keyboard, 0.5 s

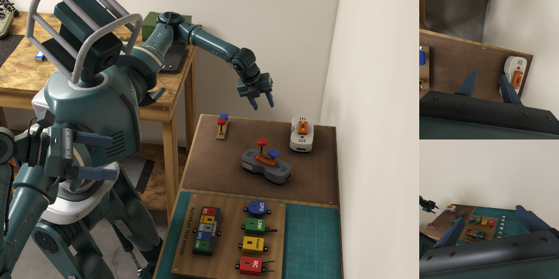R -199 702 850, 94 29 19, 22 -8 -97, 110. L 194 1046 1558, 38 92 15, 92 -35 -19, 48. Base. Camera 1162, 1 61 79, 100 -1 0

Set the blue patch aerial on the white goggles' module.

L> a113 f30 w31 k7 j19
